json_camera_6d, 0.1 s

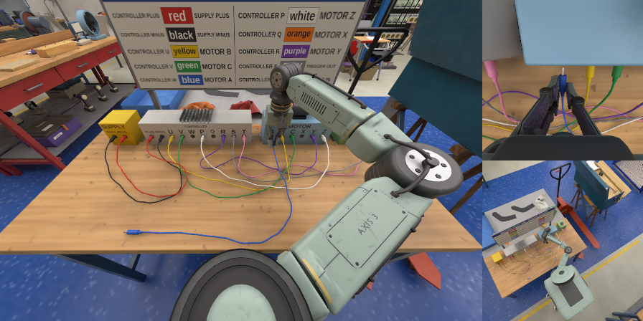R 129 -76 647, 0 67 74, 100 0 0, 12. Base. Head 0 46. Camera 477, 0 -69 -72
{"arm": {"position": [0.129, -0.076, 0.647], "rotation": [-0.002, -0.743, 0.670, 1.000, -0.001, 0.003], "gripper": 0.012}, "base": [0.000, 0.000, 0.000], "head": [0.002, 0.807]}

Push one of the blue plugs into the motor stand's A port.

{"arm": {"position": [0.130, -0.084, 0.654], "rotation": [-0.011, -0.743, 0.669, 1.000, -0.007, 0.009], "gripper": 0.000}, "base": [0.000, 0.000, 0.000], "head": [0.005, 0.805]}
